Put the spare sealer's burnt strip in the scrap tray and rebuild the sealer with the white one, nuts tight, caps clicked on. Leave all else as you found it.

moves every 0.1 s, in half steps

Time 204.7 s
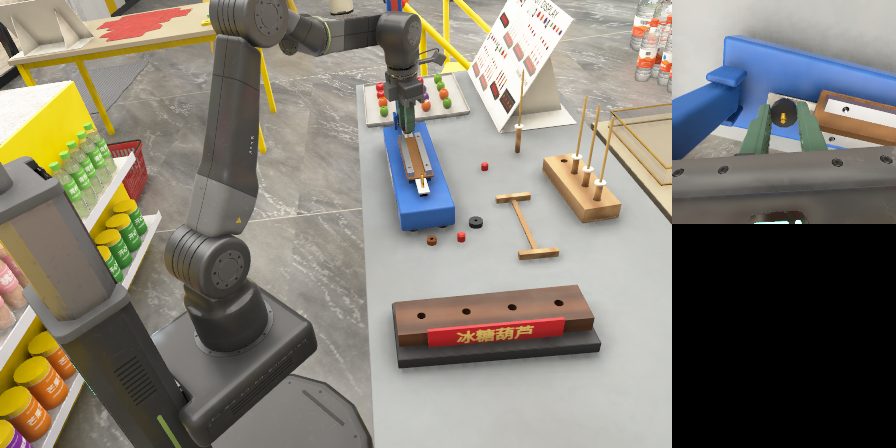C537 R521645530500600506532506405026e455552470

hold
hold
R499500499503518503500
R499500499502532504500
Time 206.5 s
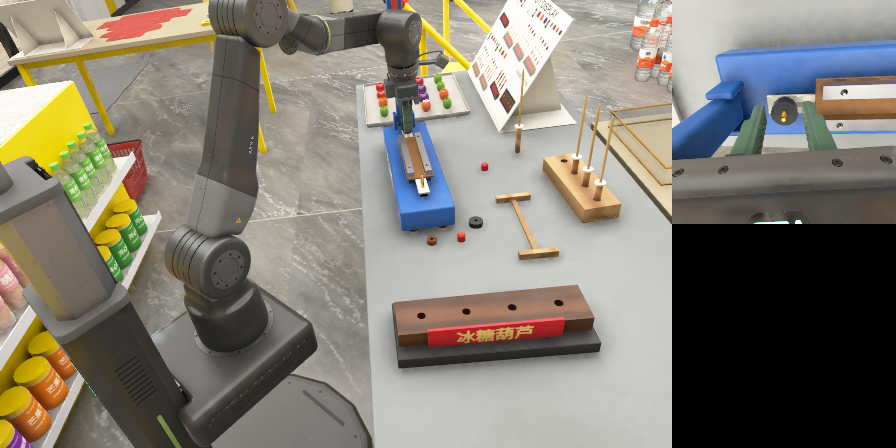C537 R521643530500600507505507400037e455552470

R507464493500496500500
R521468486500490500500
R541482476500468497500
R558498464500442494500
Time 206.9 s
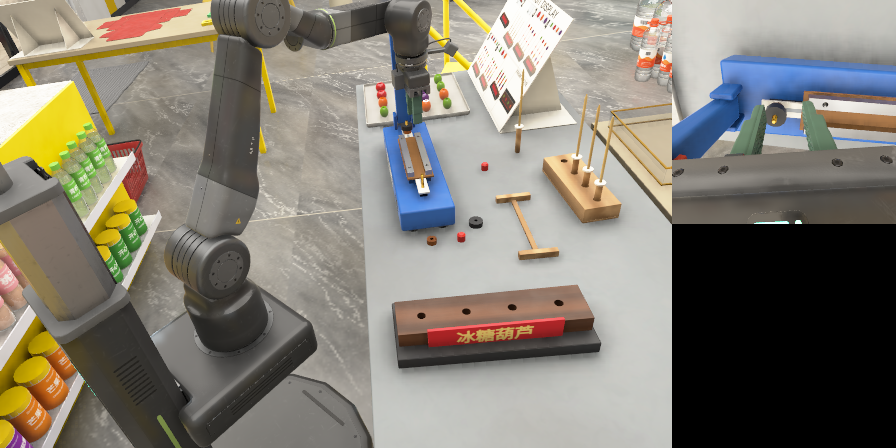C537 R528638526500600507523507403037e456552468

R573512456500420494500
R580520451500406494500
R584526450497400494500
R583528448494400495500
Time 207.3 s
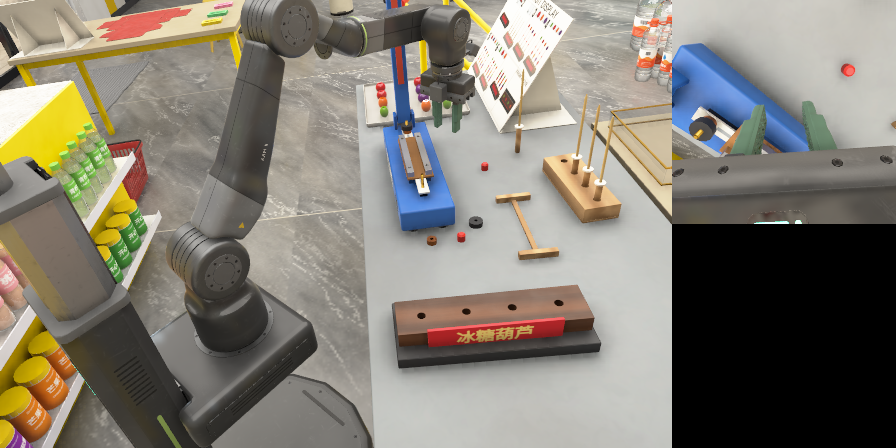C537 R545643516499600505580504440037e467557468

R580534451493402493500
R573538453491406495500
R559540462494428497500
R545542471497454497500
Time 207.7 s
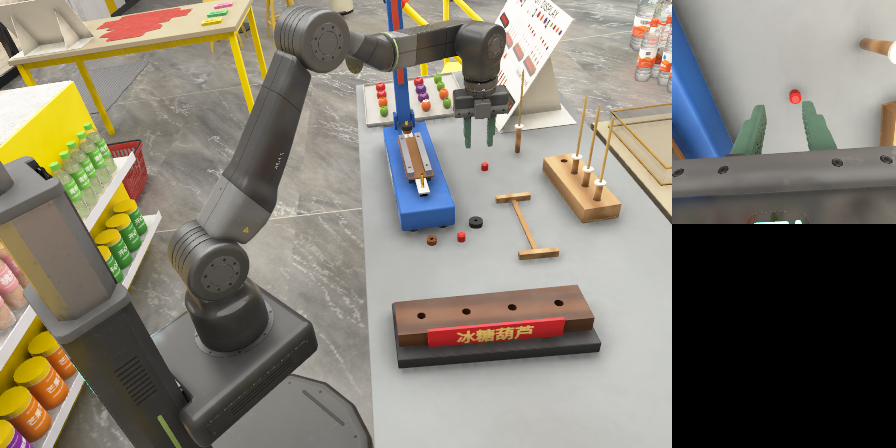C537 R560652507499600500600501496037e479565469

R525536485499476499500
R507528495
R499516499
hold
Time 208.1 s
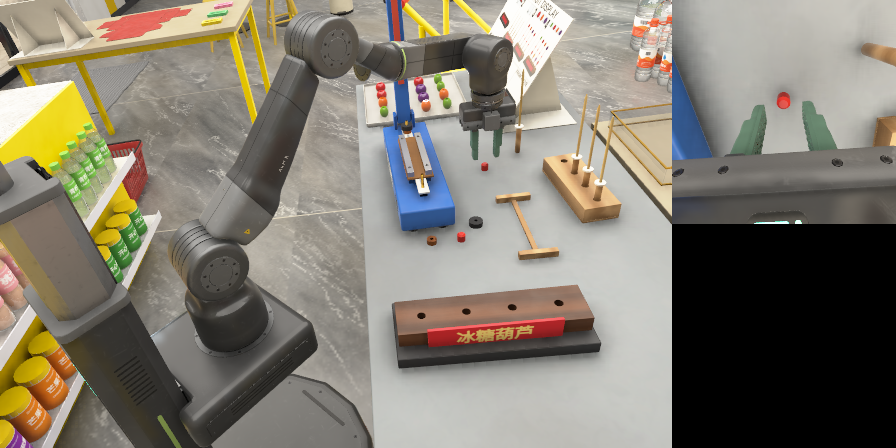C537 R563657505500600500600500503037e482568469

R497498500
hold
hold
hold
R499506499500500500493
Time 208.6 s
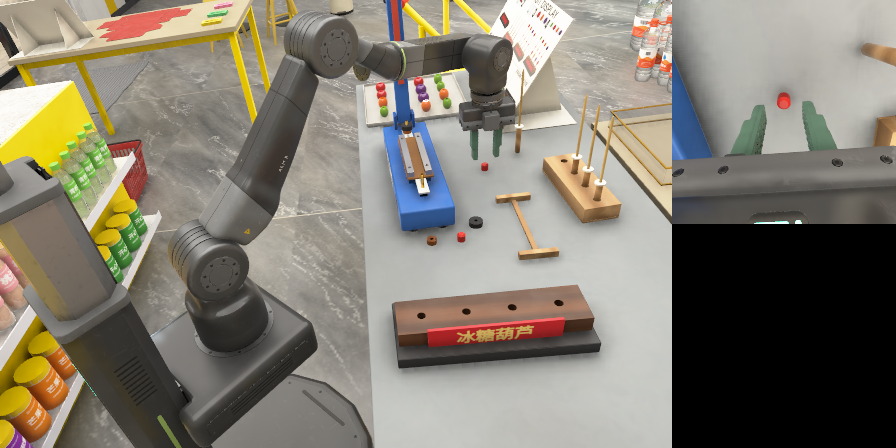C537 R563657505500600500600500503037e482568469

R497516500
R497526500
R497528500
R499526499
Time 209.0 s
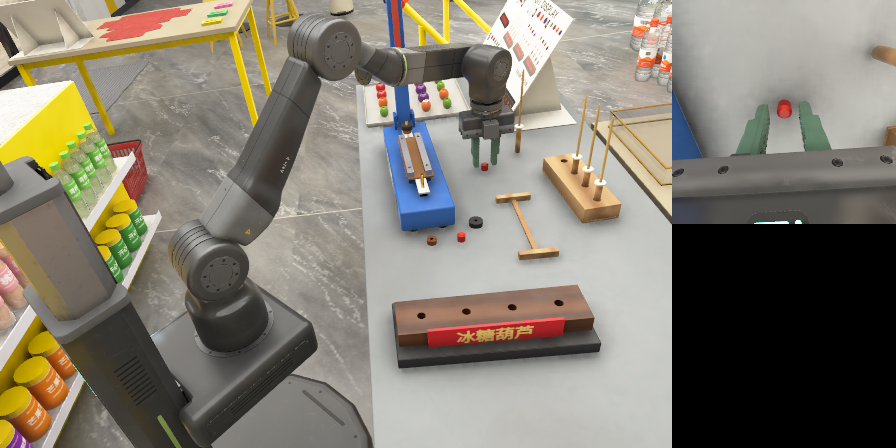C537 R562663505500600500600500503030e483570470

R499518499
R499508499
hold
hold
R497498500500500500470
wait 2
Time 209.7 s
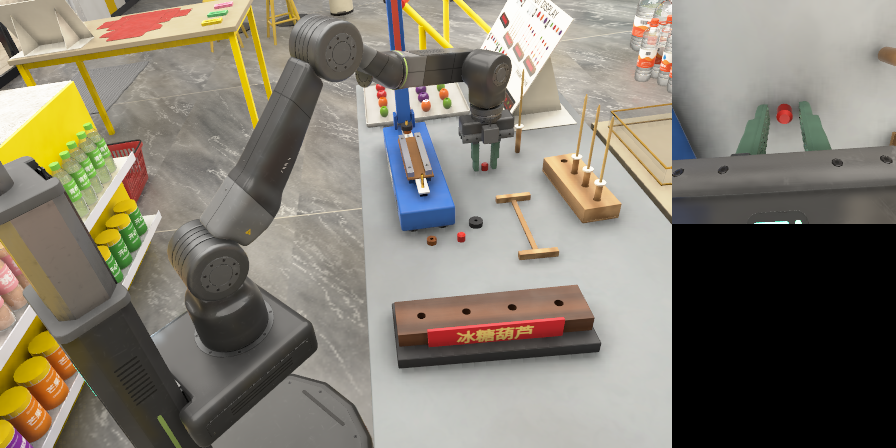C537 R562665505500600500600500503030e484571471

hold
hold
hold
R499496499
R499484499
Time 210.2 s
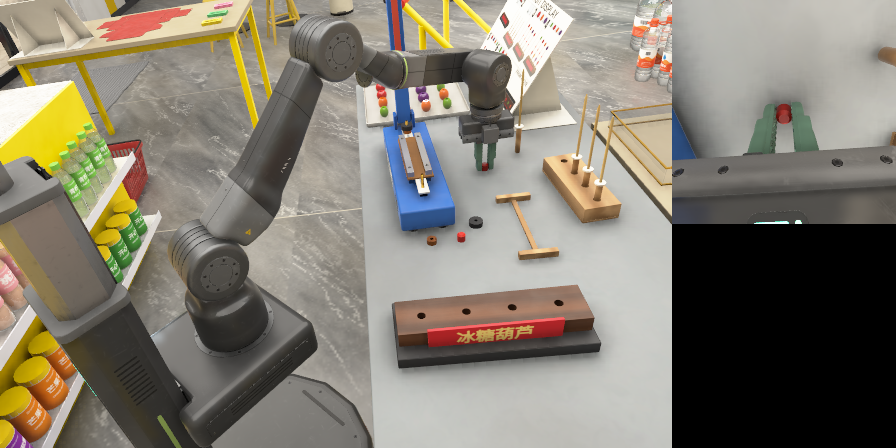C537 R562665505500600500600500503015e484571471

R497470500
R485454508
R470444518
R449436529
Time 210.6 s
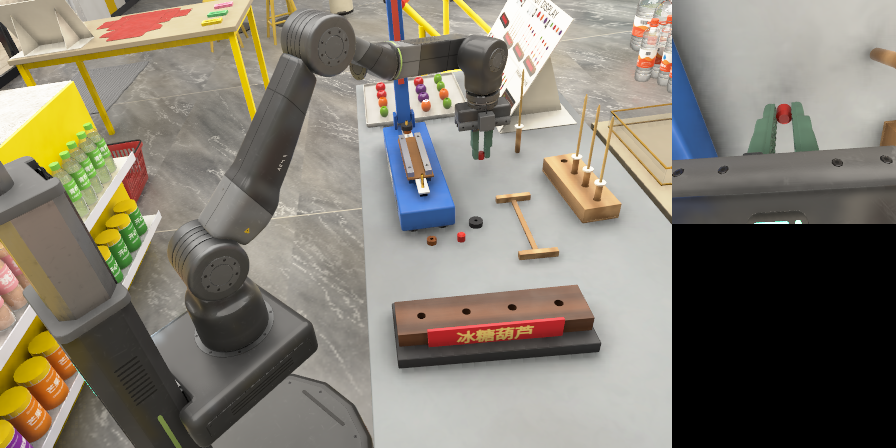C537 R559656507500600500600500503015e480567470

R432434538
R423434543
R421438544
R418444544
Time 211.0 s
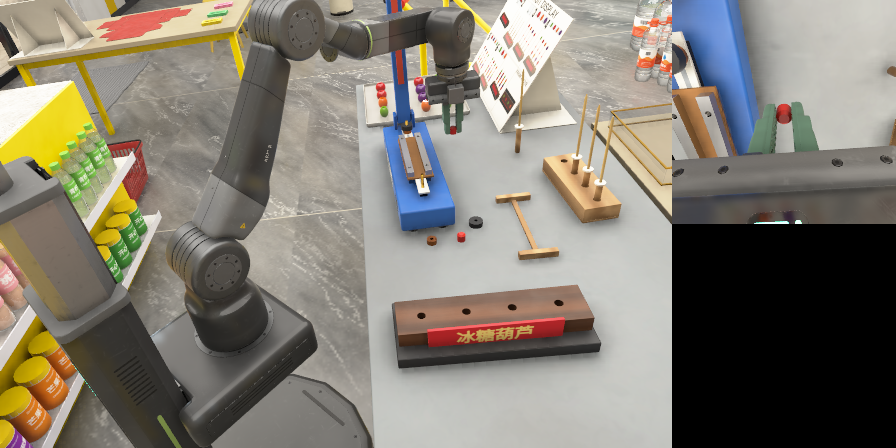C537 R544642516500600500600500503015e468558470

R418446547
R417452546
R421460544
R438478535
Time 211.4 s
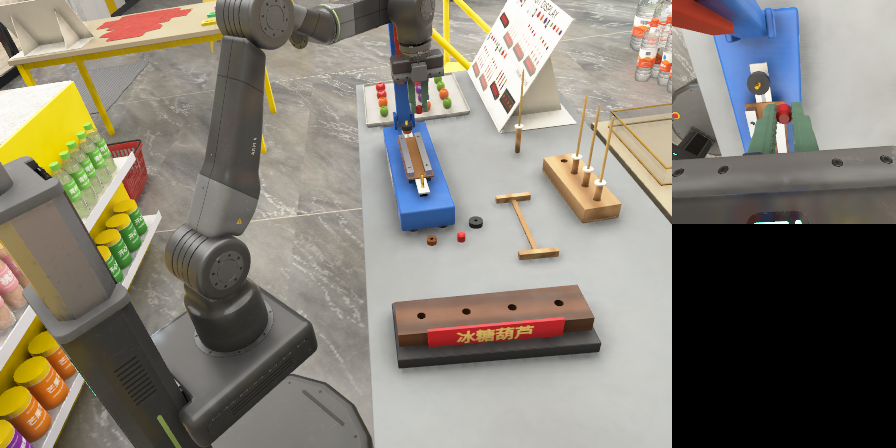C537 R526632526500600500600500503015e456553469

R458498522
R481508509
R493508502
hold
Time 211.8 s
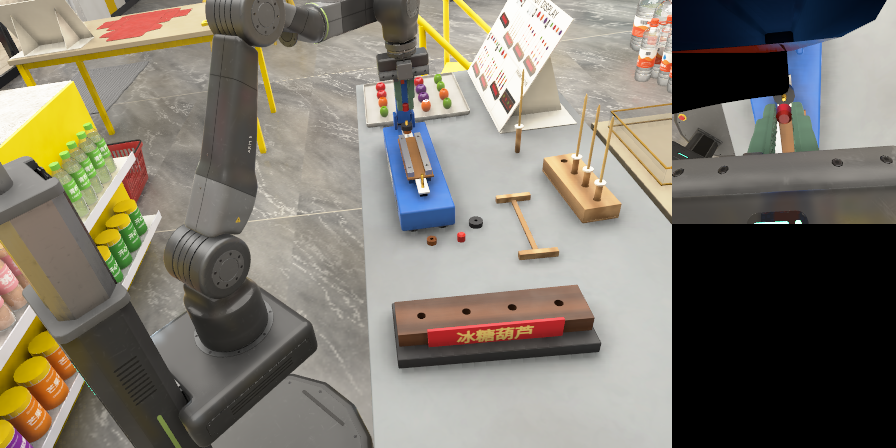C537 R521633530500600500600500503015e454552470

hold
hold
R501512499
R500526500
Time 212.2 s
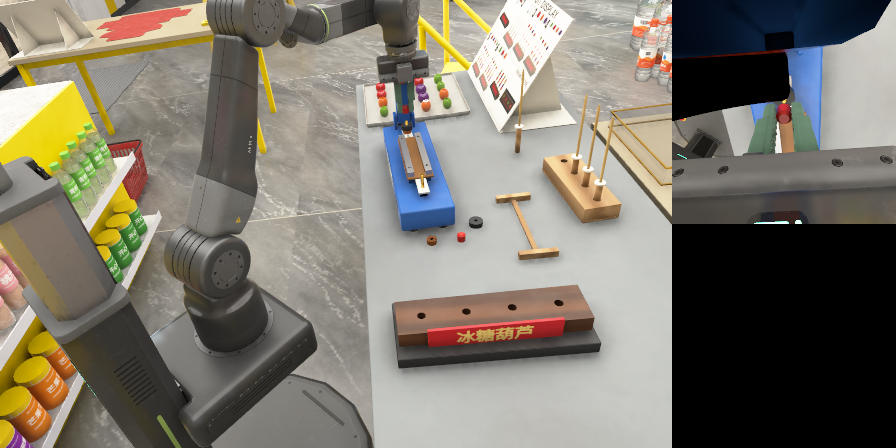C537 R521635530500600500600500503015e454552470

R500530500
R499522499
R499516499
R499512499
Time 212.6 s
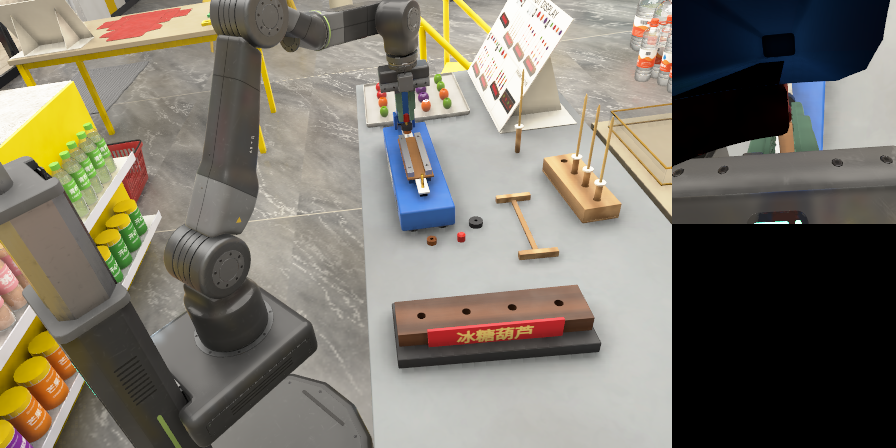C537 R521640530500600500600500503015e455553471

R499506499
hold
hold
R500504497
R500510497
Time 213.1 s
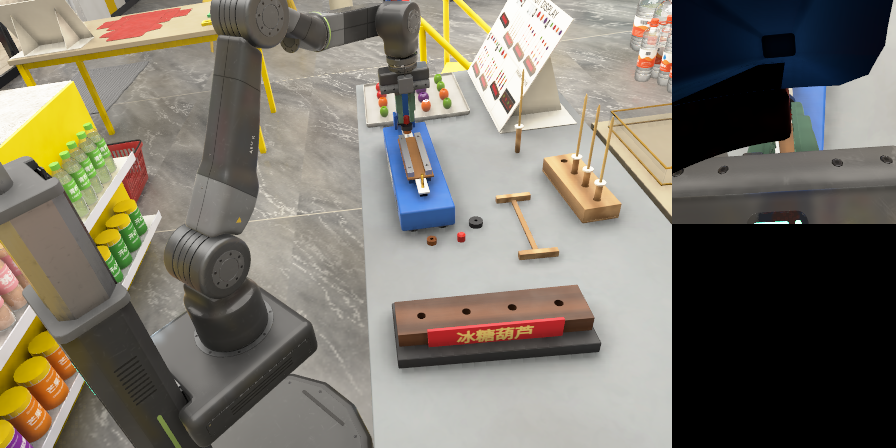C537 R521640530500600500600500503015e455553472

R499514499
R499518499
R499524499
R499528499
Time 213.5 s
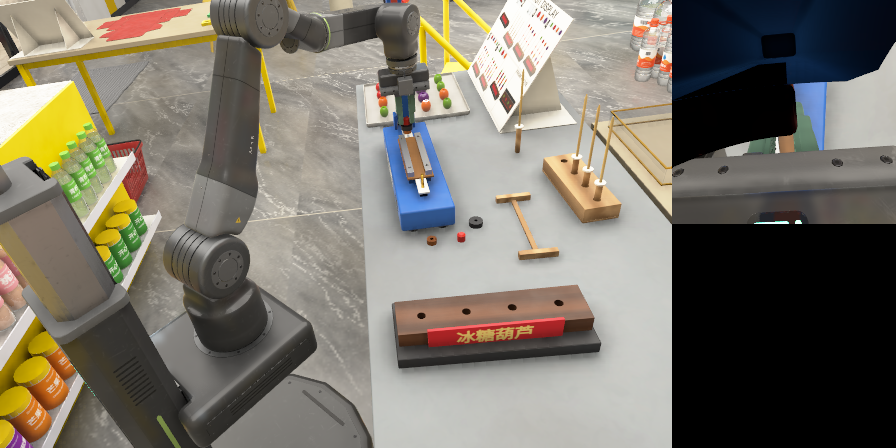C537 R521641530500600500600500503015e455553472

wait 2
R499528499
hold
R499526499
R499518499
R499508499
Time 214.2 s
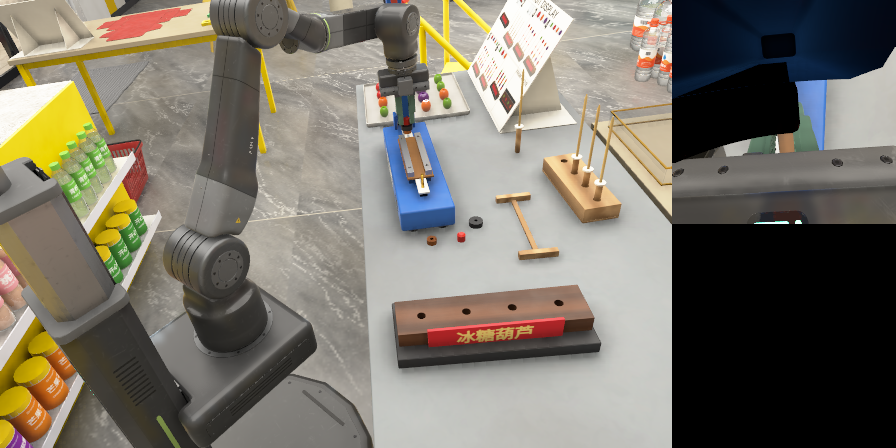C537 R521641530500600500600500503015e455553472

R499502499
R499496499
hold
hold
R499496499501500499518
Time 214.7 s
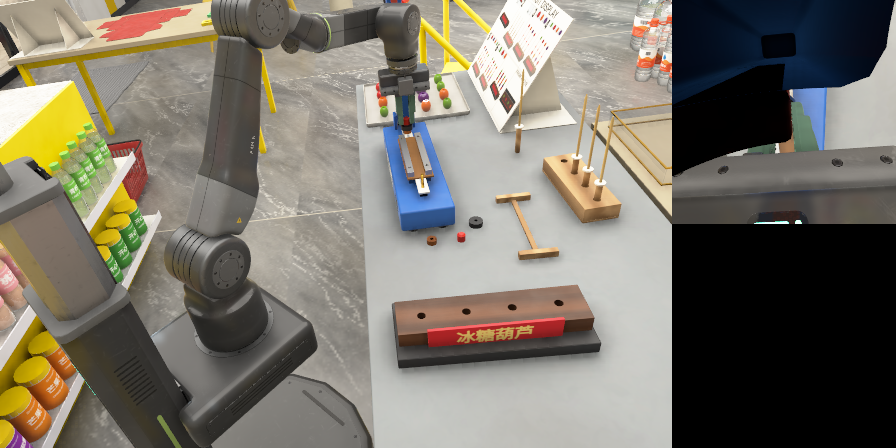C537 R521641530500600500600500503015e455553472

hold
hold
hold
hold
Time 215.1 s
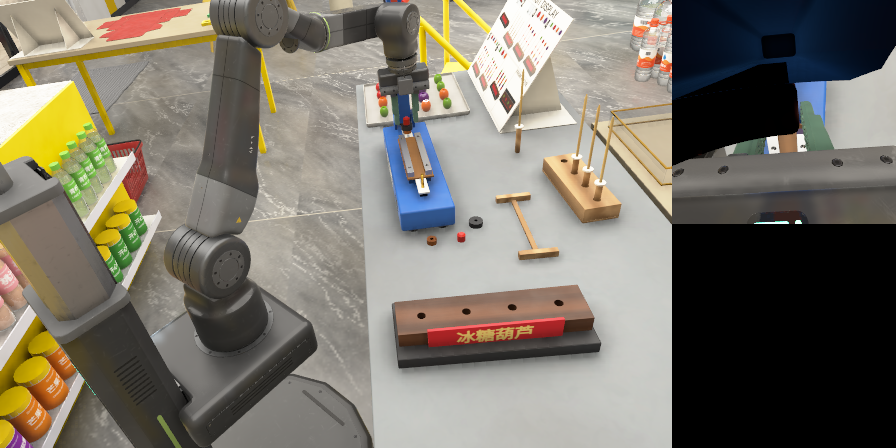C537 R521641530500600500600500503033e455553471

hold
R500496497
R500484497
R500470497
R500462494
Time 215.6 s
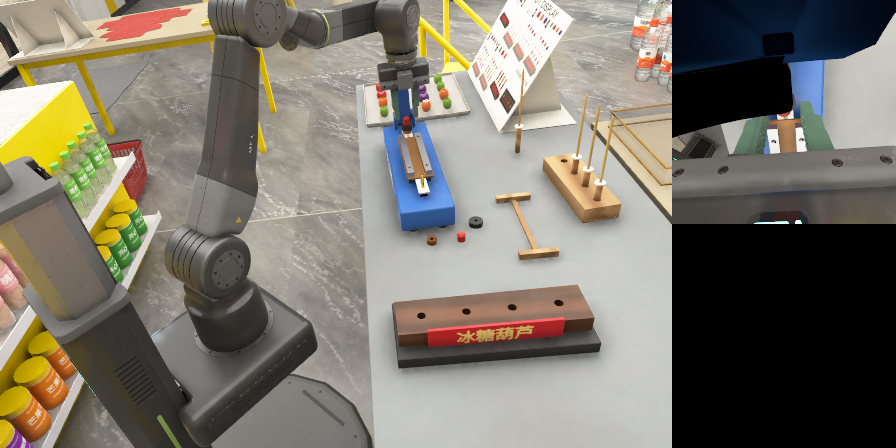C537 R521638530500600500600500503033e454552471

R498460485
R500470456
R501480425
R502492404
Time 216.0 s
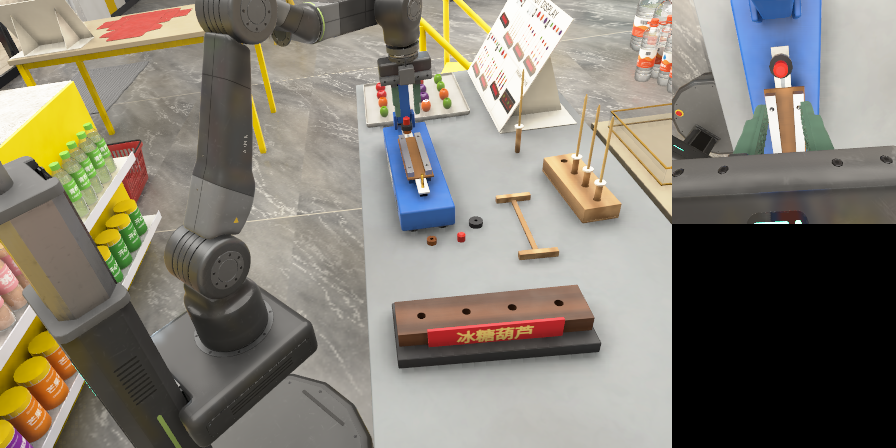C537 R521631518500600500600500503033e452548464

R501498395
R501504392
R501508392
R501512392
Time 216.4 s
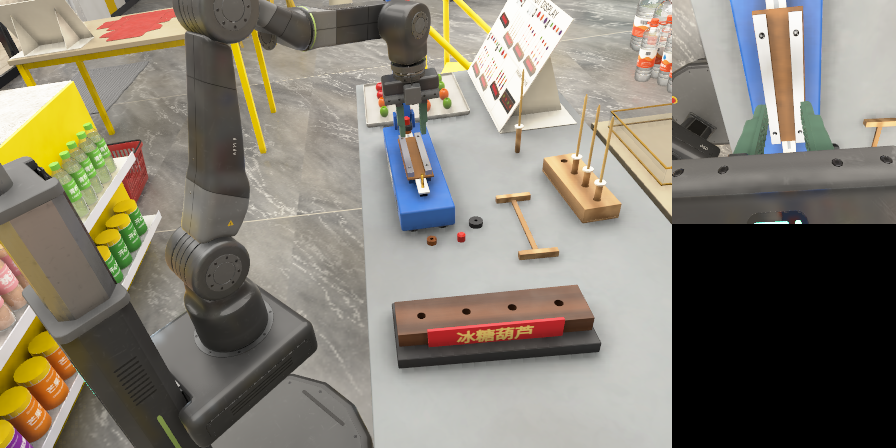C537 R522633495500600501600500503033e447543451

R503514394
R501518395
R501522395
R500526397
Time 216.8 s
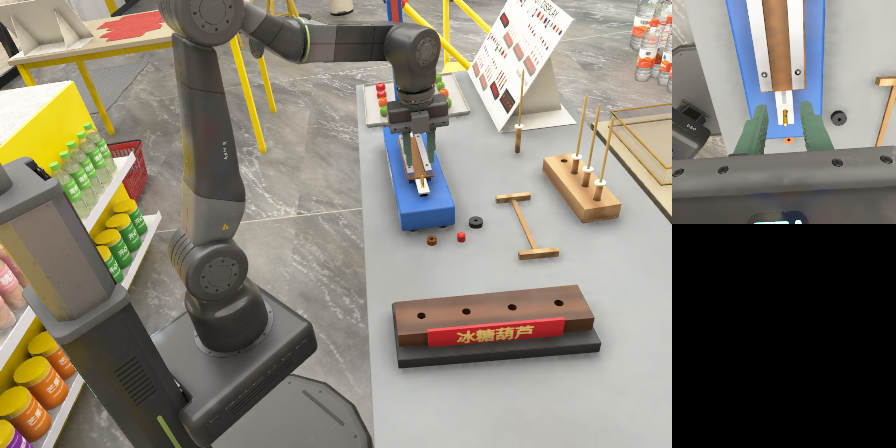C537 R523637472500600501600500503033e444540442

R501532398
R501540401
R500548408
R500560424
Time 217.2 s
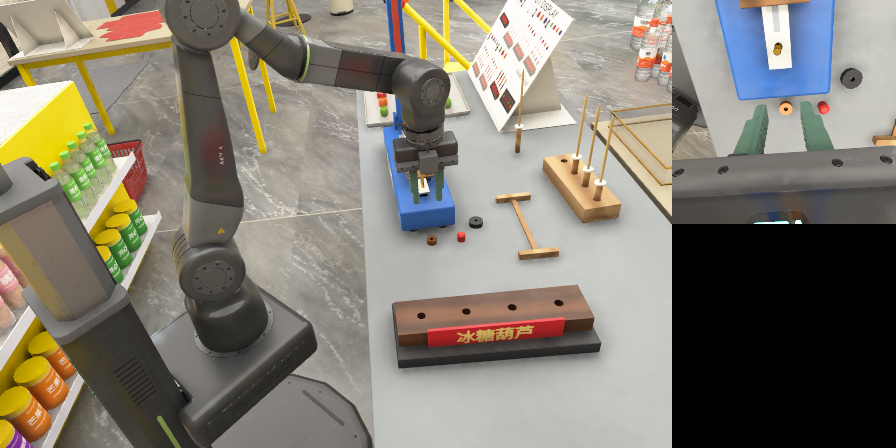C537 R523647451500600501600500503033e445539437

R500568441
R500558465
R499538486
R499518499
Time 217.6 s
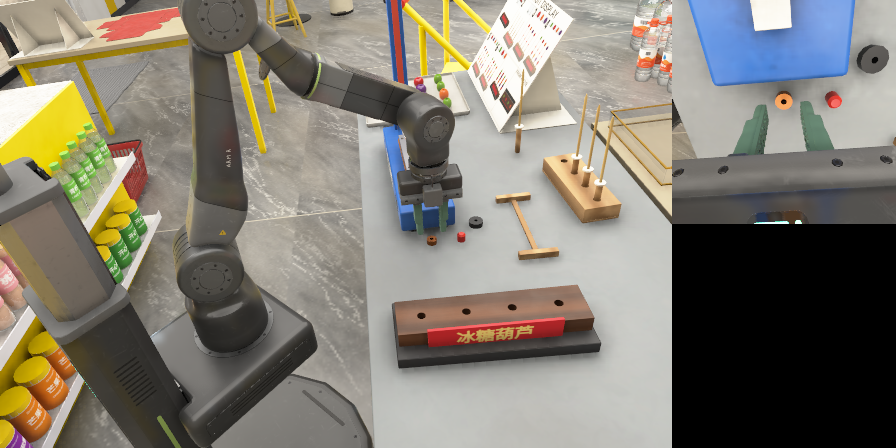C537 R523658445500600501600500503033e451541436

hold
hold
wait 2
R499512501
R499526501
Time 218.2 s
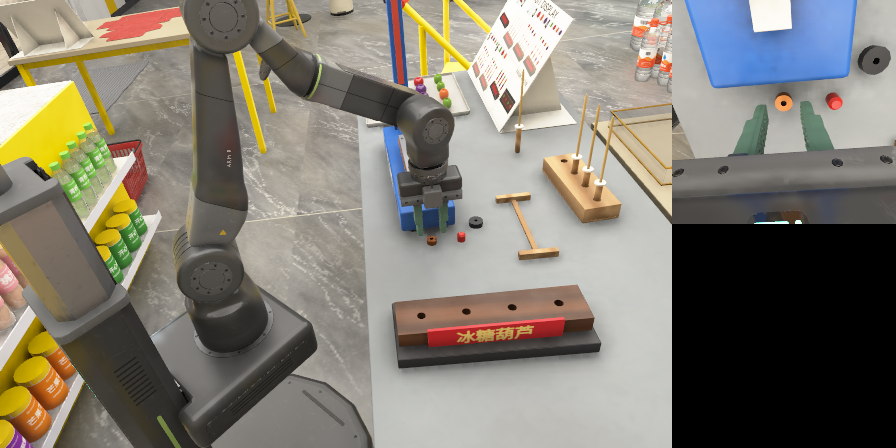C537 R523659445500600500600500503033e452541437

R499532501
R499530501
R497518500
hold
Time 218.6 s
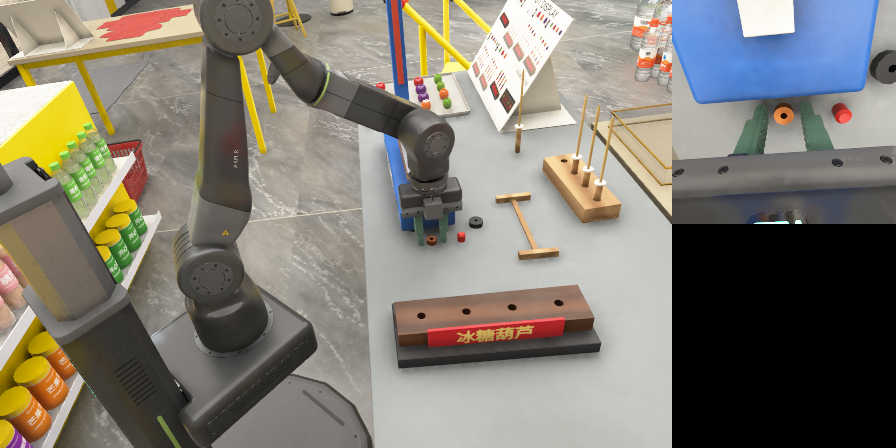C537 R523665445500600500600500503033e456543438

hold
hold
R500498500500500500467
hold
hold
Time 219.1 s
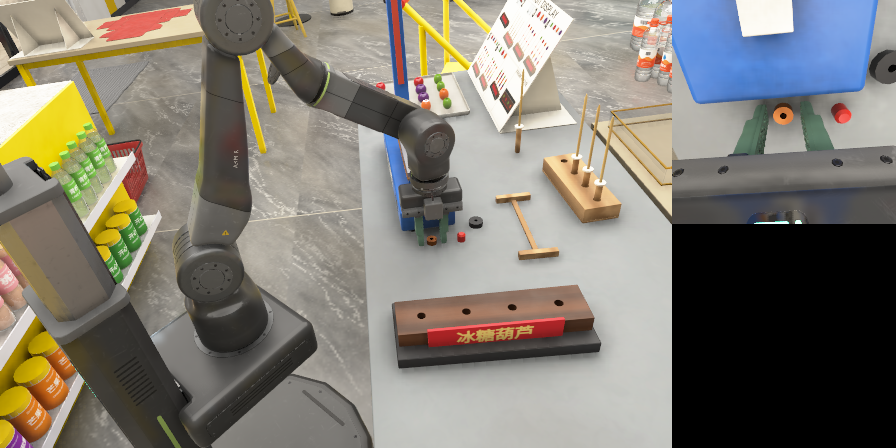C537 R523665445500600500600500503033e456543438

hold
hold
hold
R497492500
